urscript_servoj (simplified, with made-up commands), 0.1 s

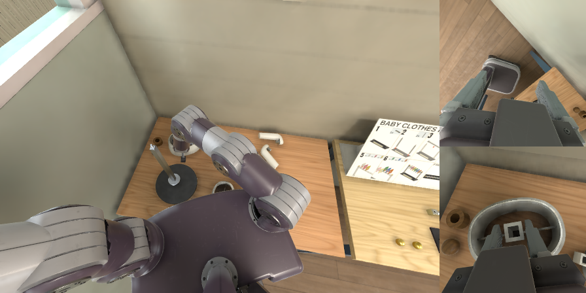R joints -33 77 5 81 48 -28 -19, 566 42 78, 65 0 -76, 0 -100 0, 45. L joints 98 0 27 128 -1 24 1, 23 447 309, -1 4 -100, 99 14 -1, 94. Torso joints 751. Base. Camera 6 -16 910, 48 -13 -87, -27 -96 0
right: servoj([-0.5685, 1.3400, 0.0954, 1.4172, 0.8434, -0.4872, -0.3306])
right: rq_move(133)
left: servoj([1.7152, -0.0072, 0.4635, 2.2261, -0.0119, 0.4210, 0.0093])
left: rq_move(0)
set_torso([0.751])
set_base([0.000, 0.000, 0.0000])

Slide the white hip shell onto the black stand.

right: servoj([-0.5594, 1.3881, 0.0831, 1.3644, 0.8490, -0.4749, -0.3485])
left: servoj([1.7148, -0.0068, 0.4636, 2.2259, -0.0130, 0.4207, 0.0106])
set_base([0.000, 0.000, 0.0001])
